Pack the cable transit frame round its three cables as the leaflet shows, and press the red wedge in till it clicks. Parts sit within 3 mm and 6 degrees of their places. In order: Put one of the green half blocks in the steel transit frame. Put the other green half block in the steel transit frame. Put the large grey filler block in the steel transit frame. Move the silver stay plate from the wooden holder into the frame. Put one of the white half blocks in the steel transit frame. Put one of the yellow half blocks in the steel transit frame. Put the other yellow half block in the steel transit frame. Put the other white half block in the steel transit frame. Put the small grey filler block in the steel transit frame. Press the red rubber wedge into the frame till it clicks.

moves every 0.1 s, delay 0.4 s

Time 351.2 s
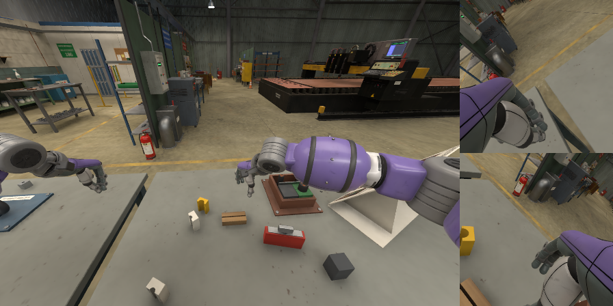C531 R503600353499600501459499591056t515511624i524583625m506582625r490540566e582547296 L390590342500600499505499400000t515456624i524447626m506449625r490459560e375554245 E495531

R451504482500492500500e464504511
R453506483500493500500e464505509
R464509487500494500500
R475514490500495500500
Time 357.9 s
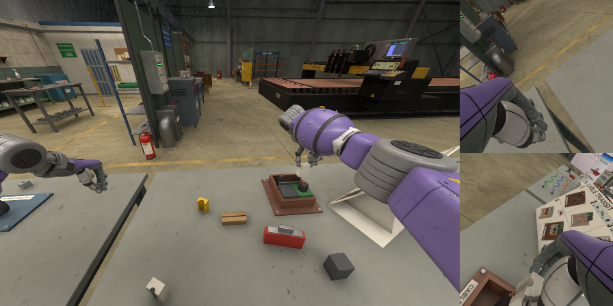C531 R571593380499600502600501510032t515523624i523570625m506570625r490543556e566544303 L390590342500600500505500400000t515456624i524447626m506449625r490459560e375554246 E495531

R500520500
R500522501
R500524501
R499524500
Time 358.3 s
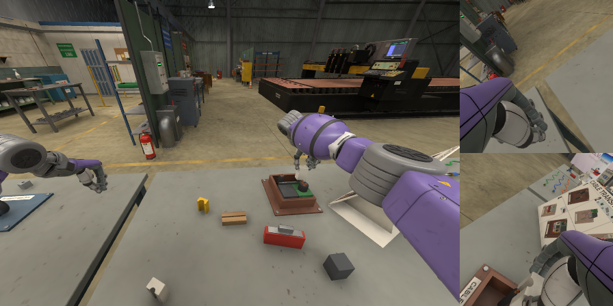C531 R571597380499600502600501510032t515523624i523570625m506570625r490543556e564546304 L390590342500600500505500400000t515456624i524447626m506449625r490459560e375554246 E495531

R499525500
R500522501
R500513501
R500505501
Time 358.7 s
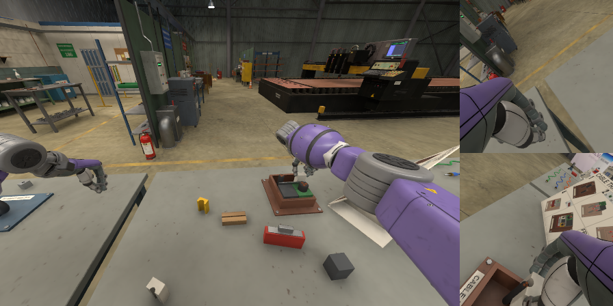C531 R571607381499600502600501509032t514523624i523570625m506570625r490543556e562551304 L390590342500600500505500400000t515456624i524447626m506449625r490459560e375554246 E495531

hold
hold
Rt503526492i499487496m500488496
Rt501509498i500495499m500496499
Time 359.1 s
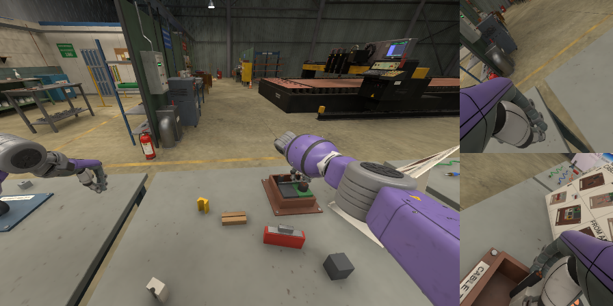C531 R571614380499600502600501510032t514523624i523570625m506570625r490543556e560554304 L390590342500600500505500400000t515456624i524447626m506449625r490459560e375554246 E495531

Rt500499500i500501500m500501500
Rt500499500i500501500m500501500
R499500500t501499500i500502500m500502500
Rt501499500i500502500m500502500
Rt501494500i500506500m500505500r500499501
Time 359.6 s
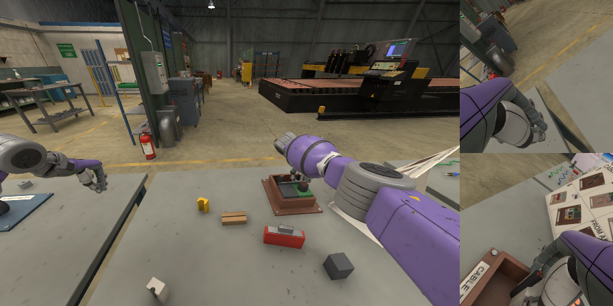C531 R571614381499600502600501510034t514522624i523570625m506571625r490543556e560554304 L390590342500600500505500400000t515456624i524447626m506449625r490459560e375554246 E495531

Rt501489500i500512500m500512500r500499505
Rt501492500i500513500m500513500r500498506
Rm500511500r500498506
R500498500i501500500m500501500r500499505
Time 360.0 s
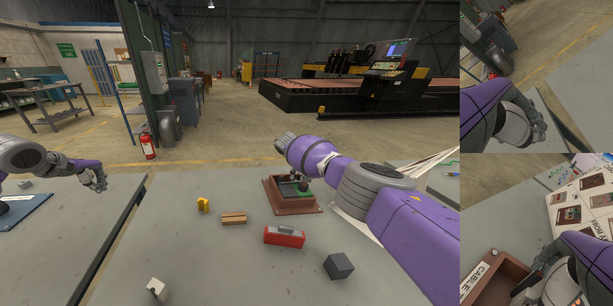C531 R571614380499600502600501510039t514520624i523573625m506574625r490543556e560554303 L390590342500600500505500400000t515456624i524447626m506449625r490459560e375554246 E495531

R500486500i500496500m500496500
R500472500500499500500i500496500r500500502e513483500
R498461500500492500500
R493458498500483500500t500501500
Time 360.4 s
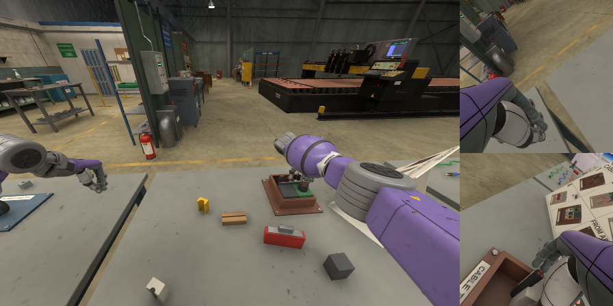C531 R571614380499600502600501510061t515511624i523586625m506587625r490540563e560554303 L390590342500600500505500400000t515456624i524447626m506449625r490459560e375554245 E495531

R482463495500477501500
R471472493499474501500
R463483492499473500500
R458491491500472500500e511494495
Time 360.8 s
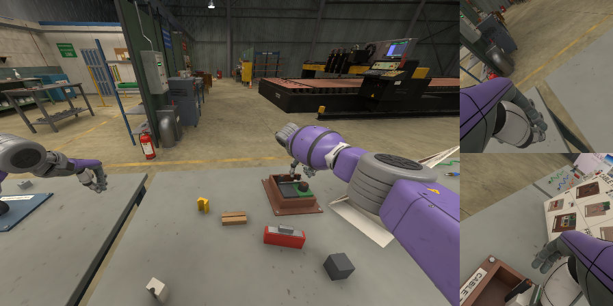C531 R570601380499600502598500518057t515511624i524582625m506583625r490540566e570546302 L390589341500600500505500400000t515456624i524447626m506449625r490459560e375554245 E495531

R459497490499472500500
R457499490499471500500
R458501491500473500500
R457500491500473501500
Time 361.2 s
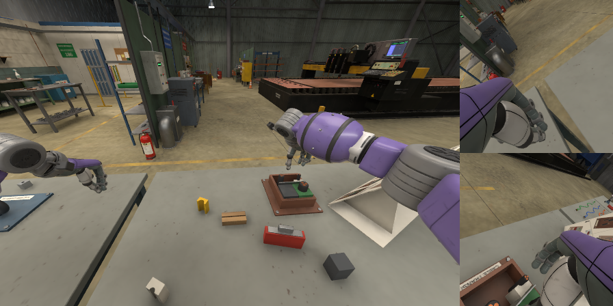C531 R556590377499600501583500555056t515511624i524582625m506583625r490540566e578542299 L390590341500600500505500400000t515456624i524447626m506449625r490459560e375554245 E495531

R457500490499472501500e499499501
R456500490500471500500e497498502
R457500490500472500500e495500503
R457500490500472500500e493501503
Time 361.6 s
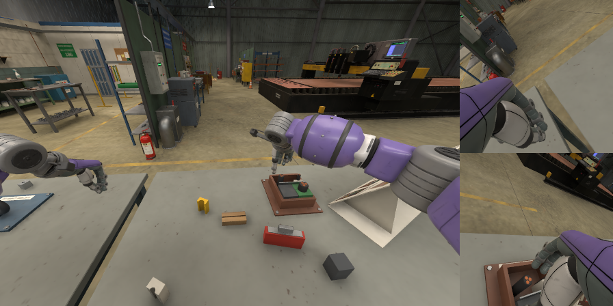C531 R538590373499600501553500585056t515511624i524582625m506583625r490540566e579543298 L390590342500600499505499400000t515456624i524447626m506449625r490459560e375554246 E495531

R458500490500473500500e491502504
R456500490500472501500e489501505
R457502490499472501500
R457499490500472500500
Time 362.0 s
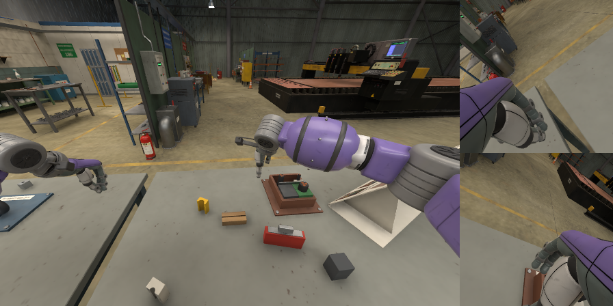C531 R519590368500600500512500599056t515511624i524582625m506583625r490540566e577542299 L390590342500600500505500400000t515456624i524447626m506449625r490459560e375554245 E495531

R456501490500472500500
R457503490500472501500
R459507491500472501500
R461511491500472500500e475506506
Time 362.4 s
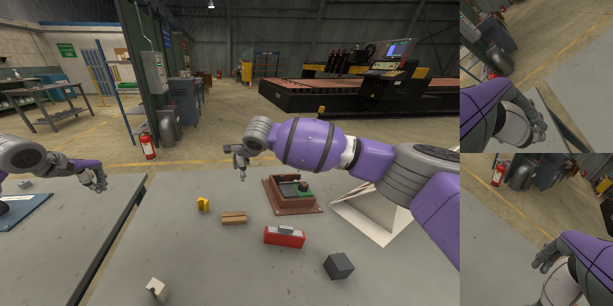C531 R499590364500600499470501595056t515511624i524582625m506583625r490540566e571543302 L390590342500600500505500400000t515456624i524447626m506449625r490459560e375554245 E495531

R464520491500472500500e475510504
R470526493501473501500
R481528496501477501500
R492524499501483500500
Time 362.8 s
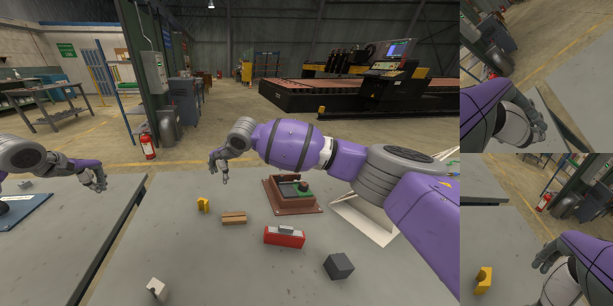C531 R481592359500600499433501574056t515511624i524582625m506583625r490540566e561546304 L390590342500600500505500400000t515456624i524447626m506449625r490459560e375554245 E495531

R498514500500491500500
hold
hold
hold
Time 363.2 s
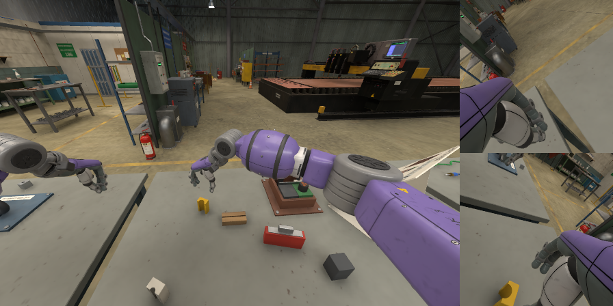C531 R470603357500600500411500545056t515511624i524582625m506583625r490540566e552553305 L390590342500600499505499400000t515456624i524447626m506449625r490459560e375554245 E495531

R498512495
R496524490
R497525492
R500518498
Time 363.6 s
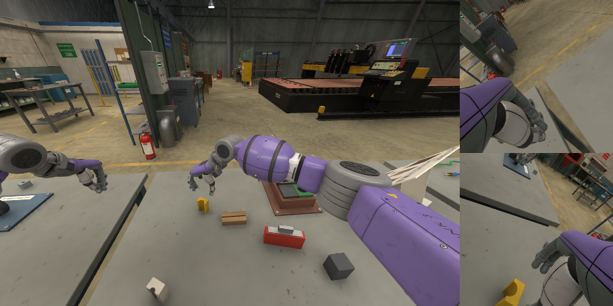C531 R470605357500600500408500540056t515511624i524582625m506583625r490540566e552554305 L390590342500600500505500400000t515456624i524447626m506449625r490459560e375554246 E495531

R500513500
R500507500
R500503500
hold
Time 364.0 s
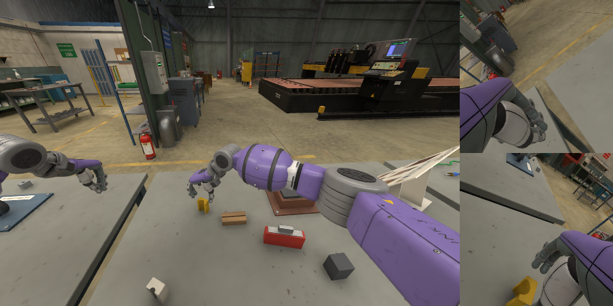C531 R468614354500600500409500540056t515511624i524582625m506583625r490540566e551559303 L390590342500600500505500400000t515456624i524447626m506449625r490459560e375554246 E495531

hold
R500500500
Rt500503500i500497500m500498500
Rt500505500i500495500m500496500
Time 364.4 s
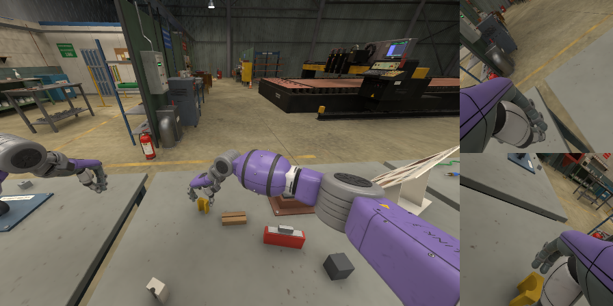C531 R469616354500600500409500540056t515511624i524582625m506583625r490540566e551560303 L390590342500600500505500400000t515456624i524447626m506449625r490459560e375554246 E495531

Ri500495500m500496500
Rt500504500i500495500m500496500
Rt500504500i500495500m500496500
Ri500495500m500496500
Rt500503500i500495500m500496500
Rt500504500i500495500m500496500
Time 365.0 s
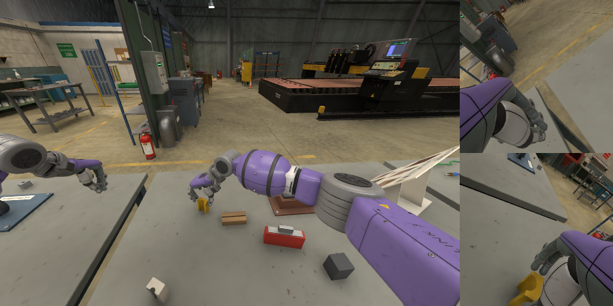C531 R469617354500600500409500540046t515516624i523577625m506579625r490540566e551560303 L390590342500600500505500400000t515456624i524447626m506449625r490459560e375554245 E495531

Ri500501500m500496500
Rt500499500i500501500m500496500
Rt500501500i500499500m500501500
Rt501514498i499492499m500495499r500500499
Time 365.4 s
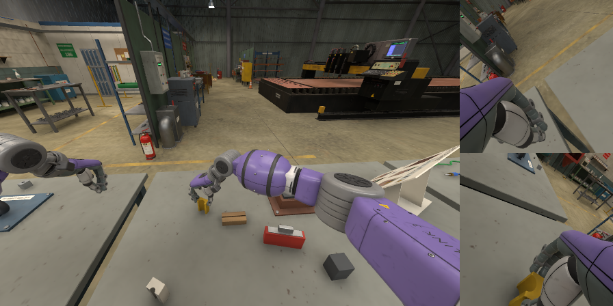C531 R469616354500600500409500540038t515519624i524572625m506573625r490540566e551560303 L390590342500600500505500400000t515456624i524447626m506449625r490459560e375554245 E495531

Rt502528493i499486497m500489497r500500497
Rt503535488i498481495m500484494
R500499500r500500497
R500493500t503534488i498480494m499482494r500500497
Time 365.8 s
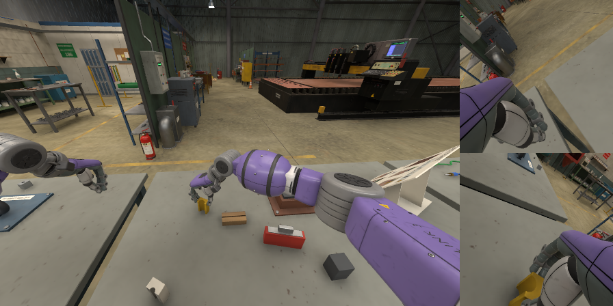C531 R469616354500600500409500540036t515520624i524572626m506572625r490540565e551560303 L390590342500600500505500400000t515456624i524447626m506449625r490459560e375554246 E495531

R500485500500501500500t503533488e504489503
R502475501500511500500r500501497
R505467501500521500500
R509465502500526500500r500501497
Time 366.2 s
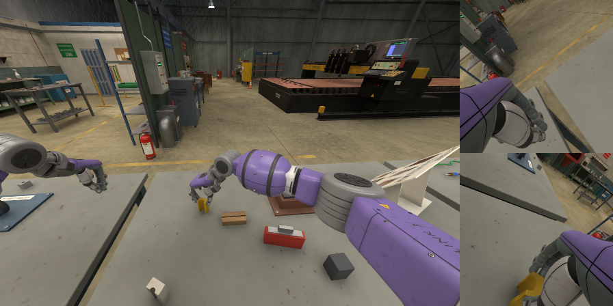C531 R469615354500600500409500540032t515524624i524571625m507571625r490540562e551560303 L390590342500600500505500400000t515456624i524447626m506449625r490459560e375554245 E495531

R514469504500527500500
R520472507500528500500
R525477508500528500500r500501499
R529483508500528500500e512487498
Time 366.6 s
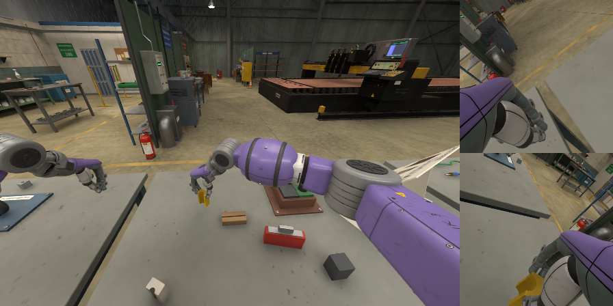C531 R471602354500600500422500563032t515523624i524570625m506571625r490541558e556551305 L390589341500600500505500400000t515456624i524447626m506449625r490459560e375554245 E495531

R531487509500528500500e511489498
R532491509499527500500e510493498
R534495510499528500500e509496498
R534497510500528499500e506496498
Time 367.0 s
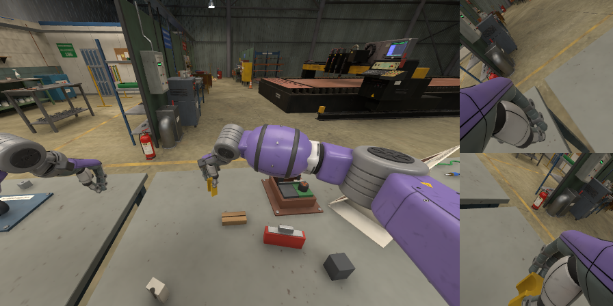C531 R482592358500600500455500590032t515523624i524570625m506571625r490542557e562545304 L390590342500600500505500400000t515456624i524447626m506449625r490459560e375554245 E495531

R534499510500527499500e504498499
R534500510500527500500e504499499
R534501510500527500500e502499500
R534500510500527499500
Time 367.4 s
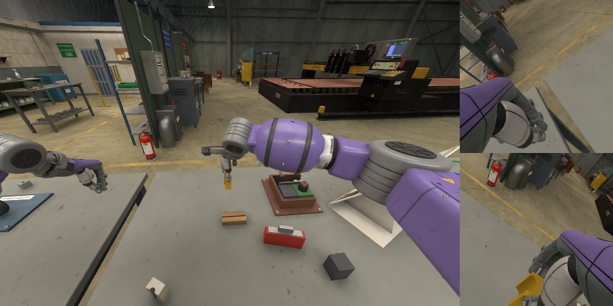C531 R496590362500600500496500600032t515523624i524570625m506571625r490542556e566543303 L390590342500600500505500400000t515456624i524447626m506449625r490459560e375554245 E495531

R535500510499528499500
R534499510500527500500
R534500510500527499500
R534500510500528499500
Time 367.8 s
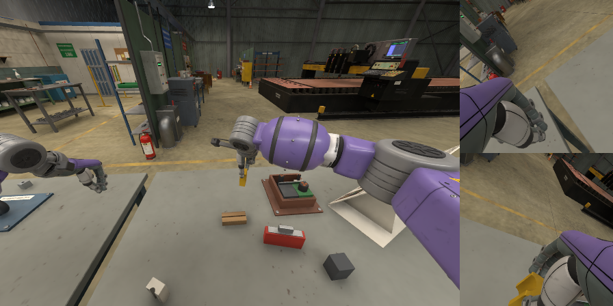C531 R512590366500600500537500593032t515523624i524570625m506571625r490542556e567542303 L390590342500600500505500400000t515456624i524447626m506449625r490459560e375554245 E495531

R533500510500527500500e493498502
R533501510500527500500e492497502
R534500510500527499500
R534500509500527499500
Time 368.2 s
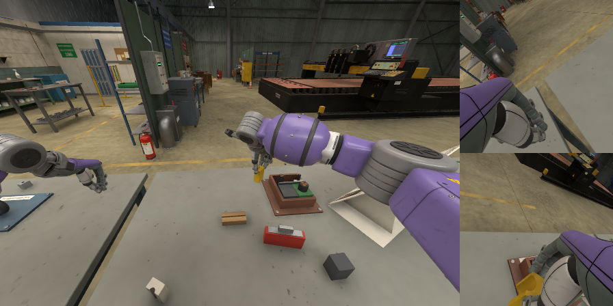C531 R527589371500600500573500569032t515523624i524570625m506571625r490542556e566543303 L390589342500600500505500400000t515456624i524447626m506449625r490459560e375554245 E495531

R532499509500526500500
R527500508500522500500
R520500506500517499500
R510500503500509499500
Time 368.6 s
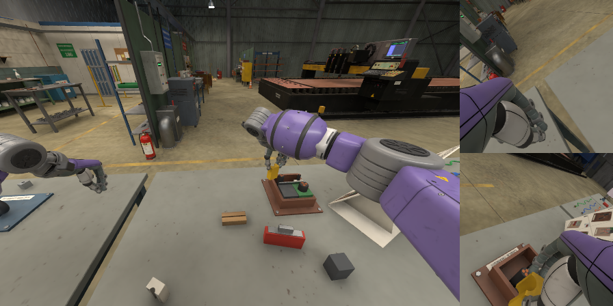C531 R542590375500600500594500534032t515523624i524570625m506571625r490542556e561542305 L390590342500600499505500400000t515456624i524447626m506449625r490459560e375554245 E495531

R503499501
hold
hold
R501502501500501500500
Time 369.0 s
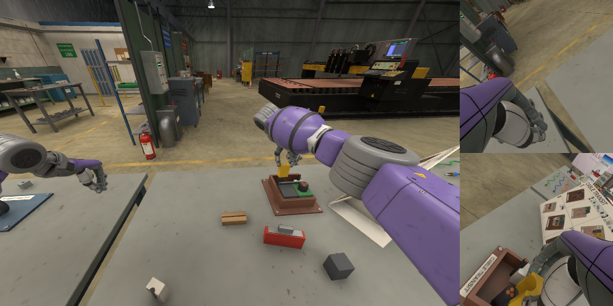C531 R551590378499600499600501508032t515523624i524570625m506571625r490542556e554542306 L390590342500600500505500400000t515456624i524447626m506449625r490459560e375554245 E495531

R501505501
R500509501
R501511501
R500510501t504534487m499483493r500501499
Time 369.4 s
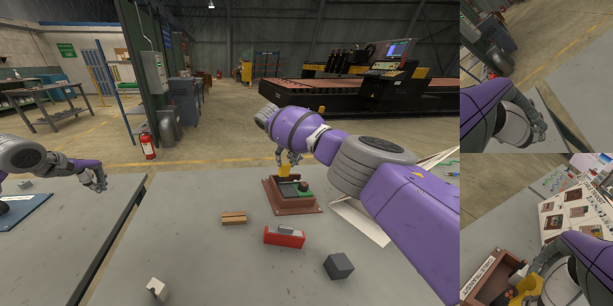C531 R551590378500600500600500508032t515523624i524570625m506571625r490542556e554542306 L390590342500600500505500400000t515456624i524447626m506449625r490459560e375554245 E495531

R500508502
R500510502
R500515501
R500520500
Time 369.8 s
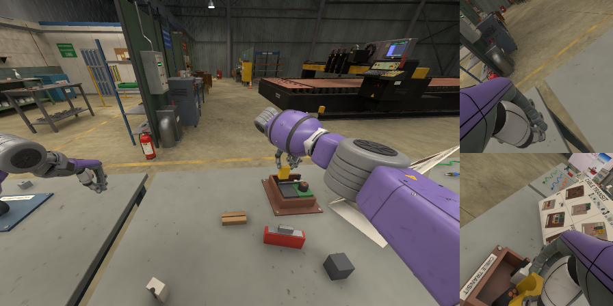C531 R551594379499600500600501508032t515523624i524570625m506571625r490543556e553544306 L390590342500600500505500400000t515456624i524447626m506449625r490459560e375554245 E495531

R500523500
R500523501
R500524500
R500525501
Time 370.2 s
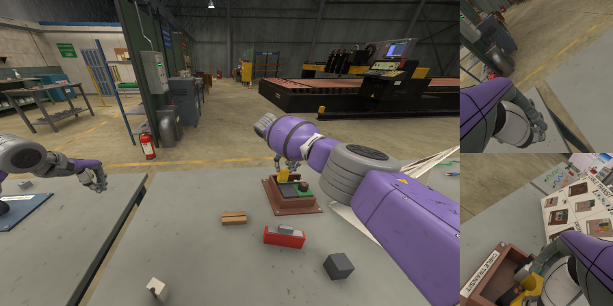C531 R551600379499600499600501508032t515523624i524570625m506570625r490543556e551547306 L390590342500600500505500400000t515456624i524447626m506449625r490459560e375554246 E495531

R500523501
R500514500
R500506500
hold
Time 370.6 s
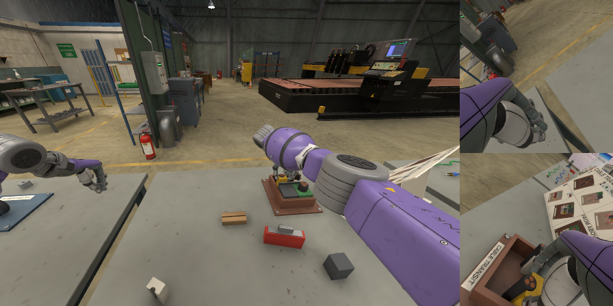C531 R551611379499600499600501507032t515523624i524570625m506570625r490543556e548552305 L390590342500600500505500400000t515456624i524447626m506449625r490459560e375554246 E495531

R500501501500501500500
hold
Rt507536488
R500501500t505528492i498486497m500487496
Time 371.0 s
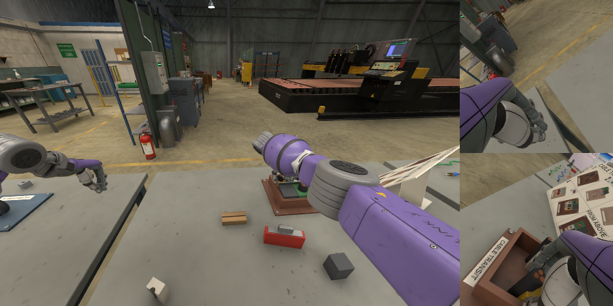C531 R551614379500600500600500508033t514522624i524569625m506570625r490543556e547554305 L390590342500600500505500400000t515456624i524447626m506449625r490459560e375554246 E495531

Rt502510498i499495499m500495499
Rt499500500i500501500m500501500
Rt500499500i500501500
Rt500499500i500502500m500502500
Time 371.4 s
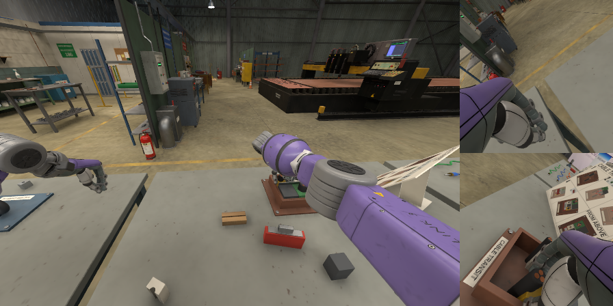C531 R551614379500600500600500507033t514522624i524570625m506570625r490543556e546554305 L390590342500600500505500400000t515456624i524447626m506449625r490459560e375554246 E495531

Rt500499500i500502500m500502500
Rt501495500i500505500m499506500r500499502
Rt501490500i500510500m499513500r500499505
Rt501492500m500514500r500499505
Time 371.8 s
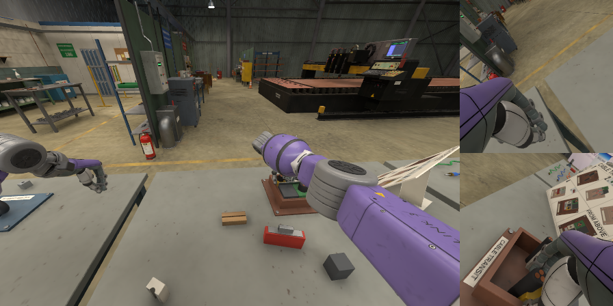C531 R551614379500600500600500507038t513519624i524572626m506573625r490543556e546554305 L390590342500600500505500400000t515456624i524447626m506449625r490459560e375554245 E495531

Rt501496500m500512500r500499505
Rr500499505
Rr500499504
R500498500m500501500r500499503
